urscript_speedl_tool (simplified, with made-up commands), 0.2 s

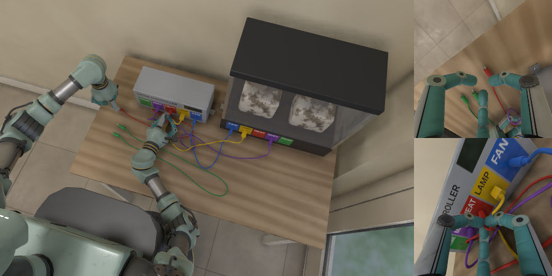R -120 1059 514, 33 19 92, -6 98 -18, 2, tips 0 -7 131, 8 6 133, -7 6 133. L -348 1044 558, 0 100 0, 35 0 94, 24, tips 0 20 133, 17 -10 133, -17 -9 132. Base. Camera 1101, 3 93 37, 100 -4 0

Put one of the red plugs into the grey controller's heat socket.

right: speedl(in_tool([0.000, 0.000, 0.000, 0.00, 0.00, 0.00]), a=5)
right: rq_move(241)
right: set_thumb([0.000, 0.000, 0.000])
right: set_index([0.000, 0.000, 0.000])
right: set_middle([0.000, 0.000, 0.000])
left: speedl(in_tool([0.000, 0.000, 0.000, 0.00, 0.00, 0.00]), a=5)
left: rq_move(213)
left: set_thumb([0.000, 0.000, 0.000])
left: set_index([0.000, 0.000, 0.000])
left: set_middle([0.000, 0.000, 0.000])
set_base([0.002, 0.000, 0.00])
